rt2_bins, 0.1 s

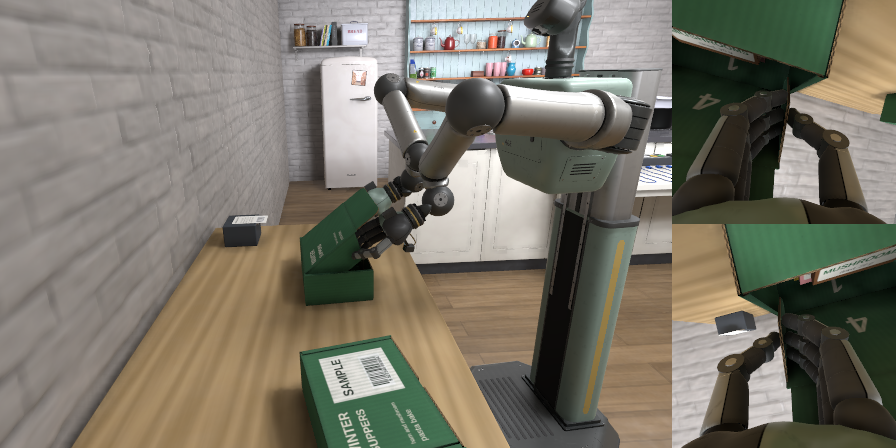R 589 -108 132, 87 -4 -50, 14 98 16, 0, tips 0 -11 145, 23 6 147, 0 7 146, -23 8 147. L 592 109 127, 87 2 -50, -12 98 -17, 0, tips 0 9 144, 23 -4 145, 0 -6 146, -23 -7 147. Base. Camera 752 1047 541, -11 -94 -34, -99 13 -3

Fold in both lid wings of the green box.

0 120 127 133 128 137 128 255 128 127 128 128 128 128 128 128 128 128 129 128 128 128 128 128 128 128 255 128 128 128 128 128 128 128 128 128 128 128 128 128 128 128
